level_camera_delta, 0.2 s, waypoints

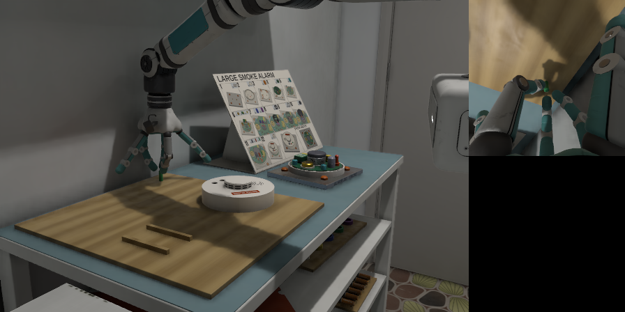R -183 278 1041, -3 100 2, -51 -3 86, 19, tips 0 -18 146, 113 -37 129, 10 14 147, -10 14 146, -113 -36 129. Base. Camera 326, 0 23 97, 100 0 0

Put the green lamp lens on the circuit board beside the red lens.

R500508500500500501499t500501500i500500500m500500500r500500500l501500501 B501500500
